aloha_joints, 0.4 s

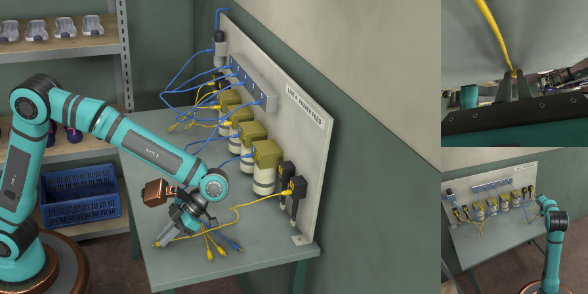R joints 34 16 100 -25 102 148, 504 -404 19, -71 -2 -71, 2 -100 0, 12. Camera 278 -1407 983, 31 79 -53, 93 -35 2
[0.588, 0.277, 1.747, -0.428, 1.782, 2.586, 0.11]

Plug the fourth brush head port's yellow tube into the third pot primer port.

[0.588, 0.266, 1.738, -0.432, 1.800, 2.574, 0.00]
